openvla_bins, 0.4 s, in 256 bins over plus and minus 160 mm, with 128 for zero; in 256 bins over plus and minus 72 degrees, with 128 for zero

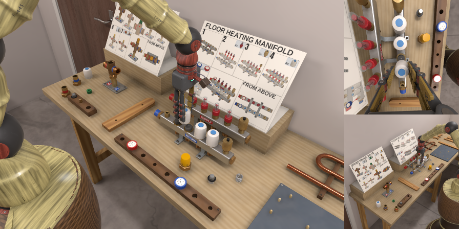R 47 -10 956, 0 76 65, -69 47 -55, 41. Base. Camera 760, 0 -76 -65

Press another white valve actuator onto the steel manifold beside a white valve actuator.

138 138 124 128 128 128 61 128 128 128
